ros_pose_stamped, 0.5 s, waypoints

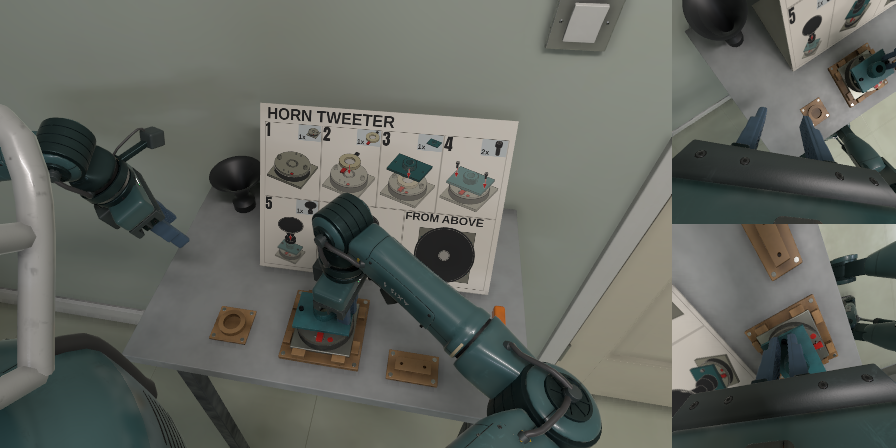R 423 -104 67, 0 0 -100, -100 6 0, 12. L 400 179 173, 31 -20 -93, -54 -84 0, 47. Base. Camera 71 -273 709, 60 30 -74, 40 -91 -5
right_pose: {position: {x: 0.4229, y: -0.1043, z: 0.0669}, orientation: {x: 0.687, y: -0.727, z: -0.002, w: 0.001}}
right_gripper: {position: 0.0119}
left_pose: {position: {x: 0.4001, y: 0.1794, z: 0.1732}, orientation: {x: 0.942, y: -0.278, z: 0.181, w: 0.053}}
left_gripper: {position: 0.0473}
base: {forward: 0.0000, left: 0.0000, turn_left: 0.000}

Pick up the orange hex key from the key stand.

right_pose: {position: {x: 0.4254, y: -0.1237, z: 0.1035}, orientation: {x: 0.742, y: -0.670, z: 0.002, w: 0.003}}
right_gripper: {position: 0.0359}
left_pose: {position: {x: 0.4001, y: 0.1794, z: 0.1731}, orientation: {x: 0.942, y: -0.278, z: 0.181, w: 0.053}}
base: {forward: -0.0001, left: -0.0001, turn_left: 0.000}
